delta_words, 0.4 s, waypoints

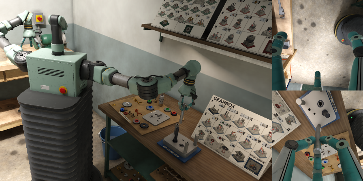R 322 602 1053, 0 100 1, -95 0 30, 11, tips 0 -14 147, 12 7 146, -11 7 147. L -777 521 1657, 0 100 0, 99 0 -15, 142, tips 0 82 147, 71 -41 147, -71 -41 147. Base. Camera 842, 4 44 90, 100 -9 0

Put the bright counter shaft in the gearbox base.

R right 5 down 38 near 88 tipnear 1 tipleft 1 close 11t500513494i484491490m517490490 L left 1 tipaway 0 B500500500
